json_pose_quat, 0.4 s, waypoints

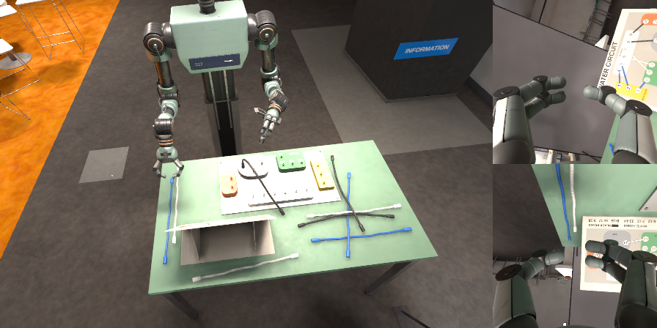R 507 -276 212, 59 -8 -80, 2 100 -9, 27, tips 0 -23 129, 12 21 131, -12 21 131. L 531 148 422, 90 -44 -1, -14 -26 -96, 23, tips 0 20 129, 12 -19 131, -12 -20 131. Base. Camera 1254 14 1188, -62 5 -78, 13 99 -4
{"right": {"position": [0.507, -0.276, 0.212], "rotation": [0.310, -0.005, 0.950, -0.045], "gripper": 0.027, "thumb": [0.000, -0.023, 0.129], "index": [0.012, 0.021, 0.131], "middle": [-0.012, 0.021, 0.131]}, "left": {"position": [0.531, 0.148, 0.422], "rotation": [0.277, -0.461, 0.543, -0.645], "gripper": 0.023, "thumb": [0.000, 0.020, 0.129], "index": [0.012, -0.019, 0.131], "middle": [-0.012, -0.020, 0.131]}, "base": [0.000, 0.000, 0.000]}

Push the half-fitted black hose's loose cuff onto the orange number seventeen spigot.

{"right": {"position": [0.511, -0.273, 0.211], "rotation": [0.309, -0.005, 0.950, -0.047]}, "left": {"position": [0.535, 0.152, 0.420], "rotation": [0.276, -0.462, 0.543, -0.645], "thumb": [0.000, 0.021, 0.129], "index": [0.012, -0.020, 0.130]}, "base": [0.055, 0.057, 0.152]}
